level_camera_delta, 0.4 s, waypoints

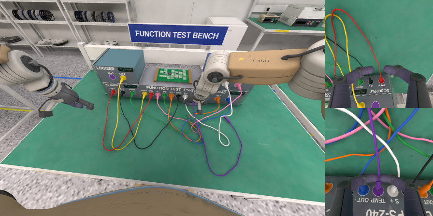R 169 456 405, 4 92 38, -100 0 9, 1, tips 0 -10 130, 0 8 131. L -330 363 305, 6 96 29, -98 0 20, 19, tips 0 18 130, 0 -18 131. Base. Camera 1349, 0 77 64, 100 0 0

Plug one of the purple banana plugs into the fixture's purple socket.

R501501514500500500499t500509495i500486492 L500500499500500500501t500500500i500501500 B500500500
